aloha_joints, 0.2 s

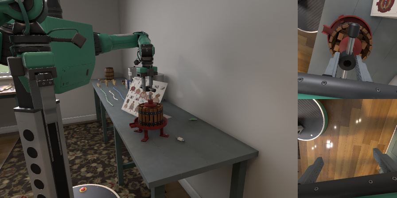R joints 68 96 -57 132 99 -97 -18, 362 -452 387, 0 0 -100, 81 -58 -1, 110. L joints 101 63 -109 135 -93 79 30, 403 252 283, -1 0 -100, 68 74 0, 34. Torso joints 709. Base. Camera 683 -772 512, -25 93 -27, 97 25 -3
[1.757, 1.096, -1.908, 2.364, -1.630, 1.388, 0.516, 0.31, 1.195, 1.680, -0.994, 2.296, 1.735, -1.695, -0.314, 1.00, 0.709, 0.000, 0.000, 0.000]

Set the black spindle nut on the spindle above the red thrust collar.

[1.740, 1.089, -1.911, 2.330, -1.644, 1.377, 0.491, 0.00, 1.196, 1.682, -0.994, 2.297, 1.736, -1.694, -0.314, 1.00, 0.709, 0.000, 0.000, 0.000]
